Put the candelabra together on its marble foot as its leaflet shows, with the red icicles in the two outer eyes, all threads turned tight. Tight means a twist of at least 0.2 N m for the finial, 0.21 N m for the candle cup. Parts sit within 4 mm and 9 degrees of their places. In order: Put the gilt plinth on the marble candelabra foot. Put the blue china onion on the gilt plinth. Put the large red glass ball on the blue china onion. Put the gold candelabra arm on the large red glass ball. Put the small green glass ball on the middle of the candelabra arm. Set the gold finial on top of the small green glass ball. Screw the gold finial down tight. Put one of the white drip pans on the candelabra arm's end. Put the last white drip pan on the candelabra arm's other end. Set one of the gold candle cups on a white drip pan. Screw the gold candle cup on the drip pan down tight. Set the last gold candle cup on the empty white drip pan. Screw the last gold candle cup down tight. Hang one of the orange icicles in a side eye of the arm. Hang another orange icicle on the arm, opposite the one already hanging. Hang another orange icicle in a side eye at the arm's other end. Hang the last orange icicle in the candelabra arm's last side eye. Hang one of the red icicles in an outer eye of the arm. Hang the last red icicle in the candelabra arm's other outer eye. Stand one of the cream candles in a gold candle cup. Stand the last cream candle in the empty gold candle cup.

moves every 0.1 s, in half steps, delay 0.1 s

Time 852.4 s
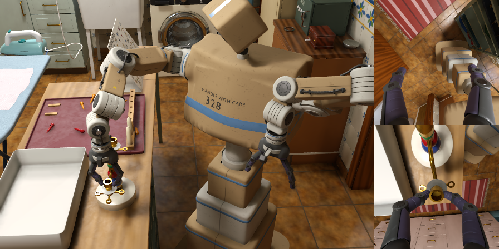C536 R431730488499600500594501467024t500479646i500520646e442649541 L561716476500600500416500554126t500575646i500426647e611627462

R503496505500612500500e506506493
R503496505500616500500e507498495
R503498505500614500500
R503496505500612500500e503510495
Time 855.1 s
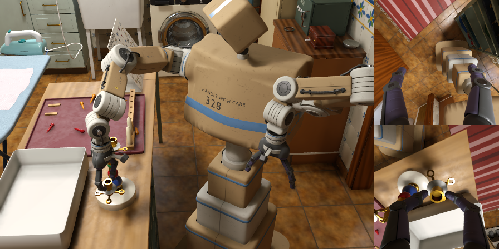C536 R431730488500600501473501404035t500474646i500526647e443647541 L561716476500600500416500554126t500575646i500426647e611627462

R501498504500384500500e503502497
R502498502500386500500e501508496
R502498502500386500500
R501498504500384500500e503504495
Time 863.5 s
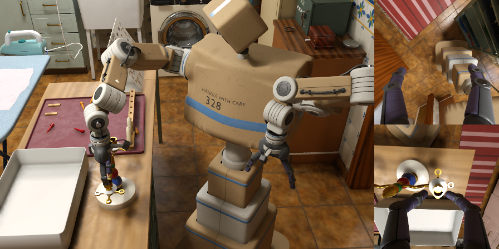C536 R432723490504600500502500400034t500475645i500525646e442641544 L561716476500600500416500554126t500575646i500426647e611627462

R518482619496532446500t500505499i500491498
R520490630493534441500t500502500i500498500
R524494632491534441500t500506499i500491498
R526496631486534442500t500498501i500502501
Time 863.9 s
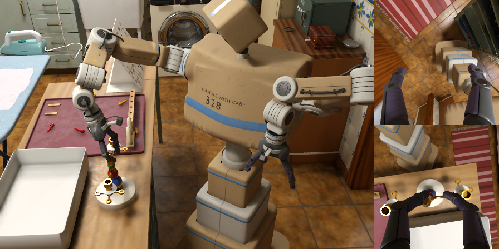C536 R436718512536593492481499402025t500478645i500520645e422644572 L561716476500600500416500554126t500575646i500426647e611627462

R526498629484534443500t500505499i500492498
R526498631482534445500t500498501i500504501
R524500628479532448500i500503501
R520506630478530454500
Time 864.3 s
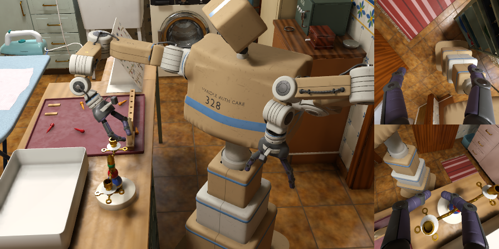C536 R442717541566567466455499411021t500480645i500517645e418668623 L560715476500600500416500554126t500575646i500426647e611627462

R516512629478528460500e586580638
R506518626481526467500e584550609
R495526624487524477500e570504581
R476538618498520491500e545454547
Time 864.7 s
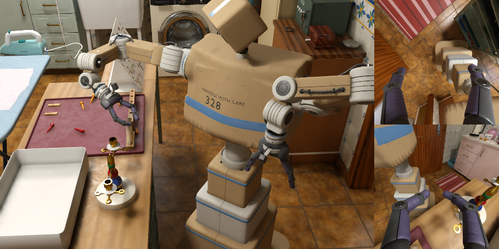C536 R444720567571542443438499422026t500478646i500521646e435678648 L560715477500600500416500554126t500575646i500426647e611627462

R460546606507514504500e511430513
R441556587520506519500e483428484
R427562568530498531500e467442466
R422566546538490541500e462458459
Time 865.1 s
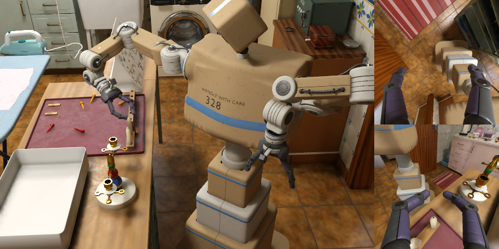C536 R435729585564546439431500428026t500478646i500521646e437668649 L560715476500600500416500554126t500575646i500426647e611627462

R423564534541486544500e465472457
R423562532540480548500e468484460
R425562541538474550500e471498463
R428560558532462550500e476500468
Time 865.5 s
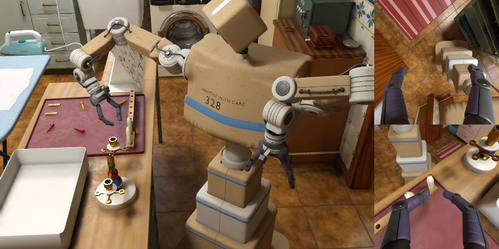C536 R419743594551576460438500422026t500478646i500521646e429662640 L560716476500600500416500554126t500575646i500426647e611627462

R436554574525452545500e483500476
R452544596517440535500e492498490
R467532611511430525500
R485518622506424512500
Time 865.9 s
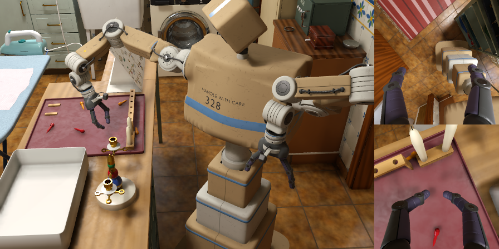C536 R405755609533594488467499405026t500478646i500521646e426662636 L560715476500600500416500554126t500575646i500426647e611627462

R500508627502422498500
R512498628505422489500
R519492625507422485500
R523492624510422482500
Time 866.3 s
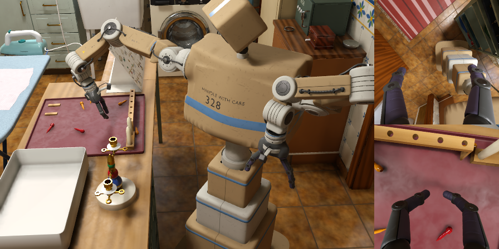C536 R404758634534594507521499402026t500478646i500521646e425661634 L560715476500600500416500554126t500575646i500426647e611627462

R526492623512422482500
R525496616514426485500
R523498597515438489500
R519504572512456494500
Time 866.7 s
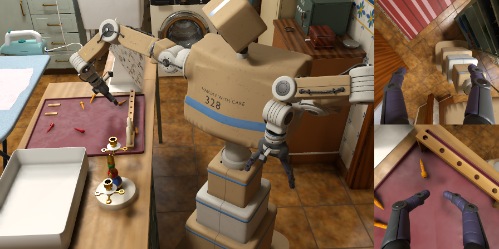C536 R408758660534588532569499428026t500478646i500521646e425658633 L560715476500600500416500554126t500575646i500426647e611627462

R514508548507472497500
R509504525504486499500
R504498509
R502496502
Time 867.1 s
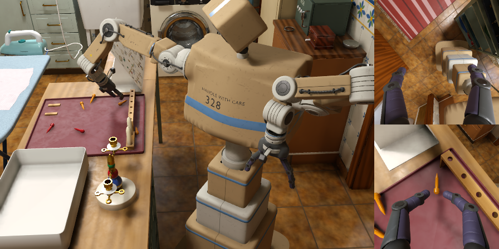C536 R410759671529585544584500445026t500478646i500521646e425657633 L560715476500600500416500554126t500575646i500426647e611627462

hold
R504500501
R505516503
R509532506500498500500
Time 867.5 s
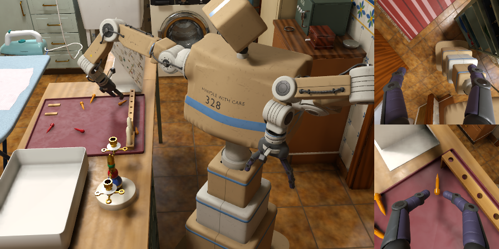C536 R410760671528585544584500445026t500478646i500521646e425658633 L560715476500600500416500554126t500575646i500426647e611627462

R510540508
R510540510
R506532508
R507520506
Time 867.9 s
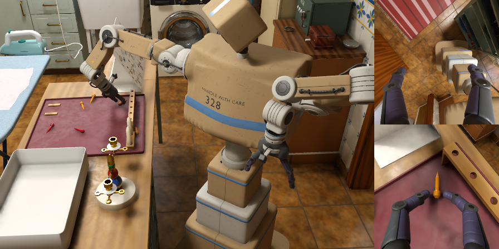C536 R412769673529585544584500446026t500478646i500521646e424665633 L560715476500600500416500554126t500575646i500426647e611627462

R505508503
hold
hold
Rt500505500i500496500
hold
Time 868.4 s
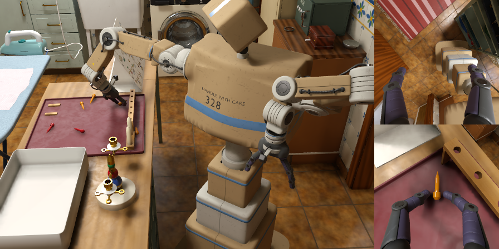C536 R412770673528585545584500446026t500478646i500521646e424666633 L560715476500600500416500554126t500575646i500426647e611627462

hold
Rt500505500i500495500
Rt500505500
Rt500505500i500496500
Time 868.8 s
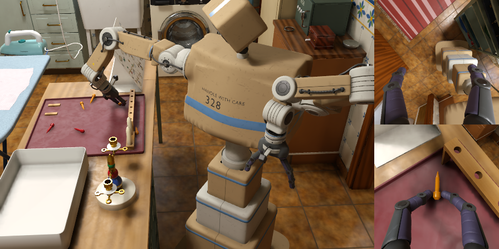C536 R412770673528585545584500446016t500484646i500516646e424666633 L560715476500600500416500554126t500575646i500426647e611627462

Rt500501500i500499500
Rt500504498i500493497
Rt500508496i500487495
Rt500511495i500484493
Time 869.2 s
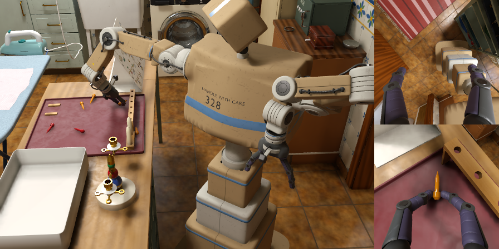C536 R412770673528585545584501446013t500485646i500515646e424666633 L560715476500600500416500554126t500575646i500426647e611627462

Rt500509496i500487495
R502498500t500505498i500492497
Rt500504499i500494498
hold
hold
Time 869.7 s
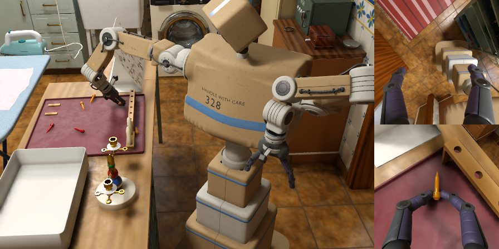C536 R412770673528585545584500446012t500486646i500515646e424666633 L560715476500600500416500554126t500575646i500426647e611627462

R502482500t500506498i500491497
R502462500t500507497i500489496
R504438501t500506498i500491497
R504422501t500504499i500494498
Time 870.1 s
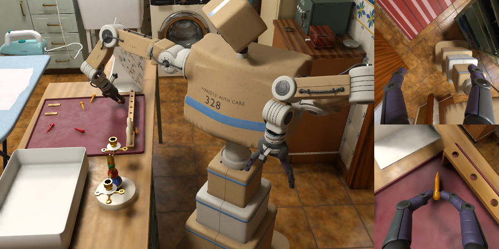C536 R412766673528585545584500446012t500486646i500514646e424663633 L560715476500600500416500554126t500575646i500426647e611627462

R504418501
R504424501t500505498i500492497
R502440500500500498500t500507497i500490496
R502460500t500506497i500492497
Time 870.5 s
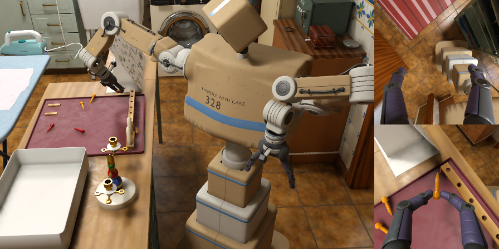C536 R412749673528585545584501446012t500486646i500514646e428647633 L560715476500600500416500554126t500575646i500426647e611627462

R503480503t500504498i500494498
R504490501
hold
hold
hold
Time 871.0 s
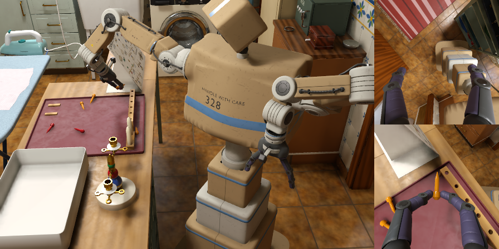C536 R412747673529585545584500446012t500485646i500514646e428646632 L560715476500600500416500554126t500575646i500426647e611627462

hold
R502498498
hold
R502498498
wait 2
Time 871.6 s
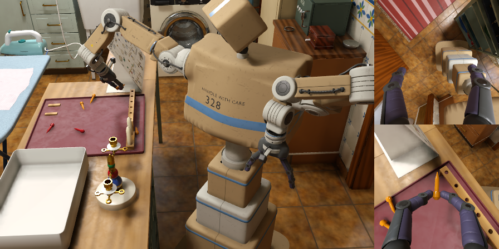C536 R412747673529585545584500446012t500485646i500514646e428646632 L560715476500600500416500554126t500575646i500426647e611627462

hold
B499503497
B495511488
B490522476
B485534463
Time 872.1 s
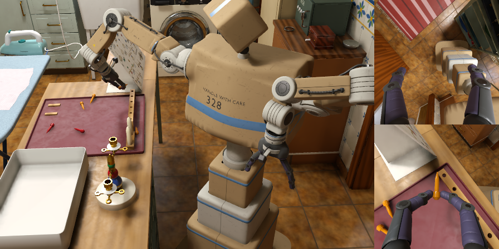C536 R420747677531585544582500443012t500485646i500514646e436646636 L561715475500600500418500557126t500575646i500426647e613627459

B481542454
B479549447
B477553443
B477554442
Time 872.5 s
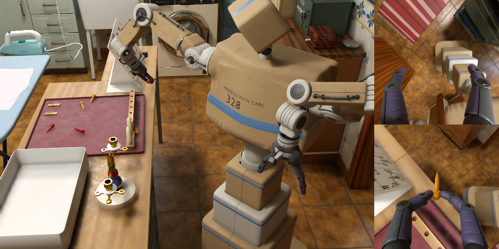C536 R454747688535585540575500433012t500485646i500514646e459645644 L570715471500600500426500567126t500575646i500426647e617627450

B478551444
B480545451
B483537460
B488526472
